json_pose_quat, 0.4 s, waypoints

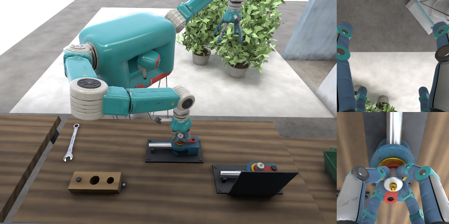R 458 -113 107, 3 1 -100, -5 100 1, 18, tips 0 -15 122, 16 0 122, 0 17 122, -16 0 122. L 309 372 349, 0 0 -100, 0 -100 0, 126, tips 0 73 123, 73 0 123, 0 -73 123, -73 0 123. Base. Camera 758 -487 727, -50 50 -70, 70 72 1
{"right": {"position": [0.458, -0.113, 0.107], "rotation": [0.017, -0.023, 1.000, 0.004], "gripper": 0.018, "thumb": [0.000, -0.015, 0.122], "index": [0.016, 0.000, 0.122], "middle": [0.000, 0.017, 0.122], "ring": [-0.016, 0.000, 0.122]}, "left": {"position": [0.309, 0.372, 0.349], "rotation": [0.000, -1.000, 0.000, 0.001], "gripper": 0.126, "thumb": [0.000, 0.073, 0.123], "index": [0.073, 0.000, 0.123], "middle": [0.000, -0.073, 0.123], "ring": [-0.073, 0.000, 0.123]}, "base": [0.000, 0.000, 0.000]}

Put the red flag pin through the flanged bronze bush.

{"right": {"position": [0.457, -0.113, 0.104], "rotation": [0.015, -0.025, 1.000, 0.004], "gripper": 0.116, "thumb": [0.000, -0.068, 0.125], "index": [0.095, 0.000, 0.110], "middle": [0.000, 0.066, 0.125], "ring": [-0.094, 0.000, 0.110]}}
